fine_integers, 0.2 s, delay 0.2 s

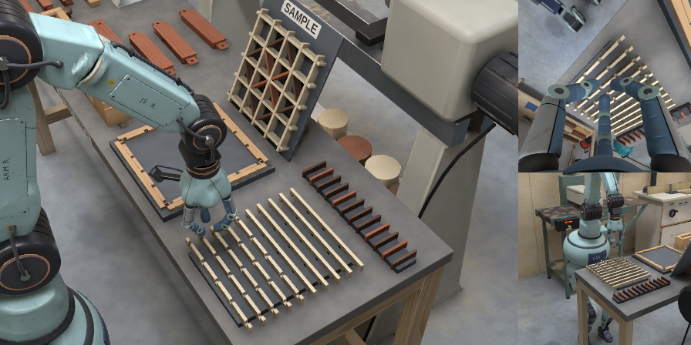R 294 -41 133, 0 0 -100, 97 26 0, 20, tips 0 -18 147, 15 9 147, -15 9 147. Base. Camera -65 -781 1092, 38 59 -71, 84 -55 -1
29377,-4094,13250,-19062,-24916,24,1971,0,-1800,14681,1540,886,14665,-1544,883,14665,0,0,0

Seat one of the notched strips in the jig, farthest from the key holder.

28441,-5944,10830,-21158,-23215,6,2017,0,-1810,14681,1545,917,14627,-1549,914,14627,-10,-18,1
